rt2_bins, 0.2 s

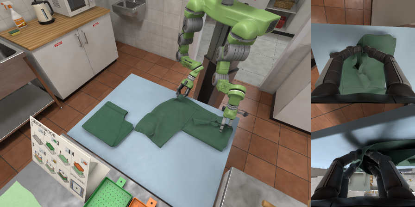R 298 46 852, 65 18 -74, -27 96 0, 0, tips 18 -8 148, 18 6 148, -18 6 148, -18 -9 148. L 221 431 913, 3 19 -98, 87 48 12, 0, tips 18 6 145, 18 -10 145, -18 -64 147, -18 64 147. Base. Camera 881 665 1764, -32 -55 -77, -87 50 1

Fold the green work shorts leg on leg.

0 128 128 128 128 128 128 255 128 128 128 128 128 128 128 128 128 128 128 128 135 135 141 142 120 128 255 128 128 128 128 128 128 128 128 128 128 128 128 128 128 128
